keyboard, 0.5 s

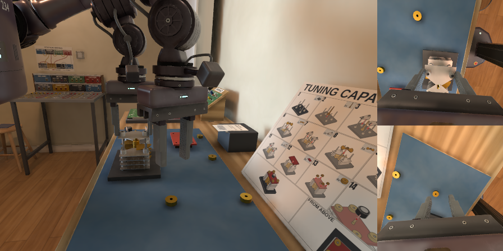R -21 155 334, 0 100 0, -77 0 -64, 40. L -131 165 494, 0 100 0, -98 0 -18, 69. Base. Camera 1148, 1 29 96, 100 -4 0

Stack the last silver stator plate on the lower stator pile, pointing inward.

L> f12 x4
